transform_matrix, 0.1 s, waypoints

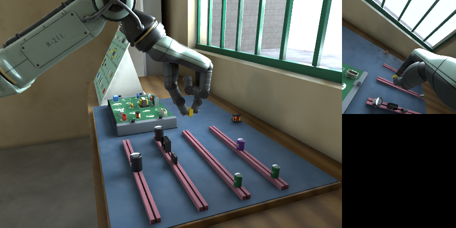R 694 -6 106, 9 1 -100, 100 -1 9, 0, tips 20 44 149, 22 68 151, 8 54 78, -14 50 70. Base. Camera 551 -527 291, 18 92 -35, 98 -19 -2
matrix: 0.012 0.996 0.088 0.694 1.000 -0.013 0.007 -0.006 0.008 0.088 -0.996 0.106; gripper: 0.000; thumb: 0.020 0.044 0.149; index: 0.022 0.068 0.151; middle: 0.008 0.054 0.078; ring: -0.014 0.050 0.070
base: 0.000 0.000 0.000

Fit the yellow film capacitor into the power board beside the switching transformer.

matrix: 0.010 0.997 0.082 0.669 1.000 -0.011 0.007 0.062 0.008 0.082 -0.997 0.114; thumb: 0.020 0.051 0.147; index: 0.023 0.061 0.148; ring: -0.013 0.050 0.071
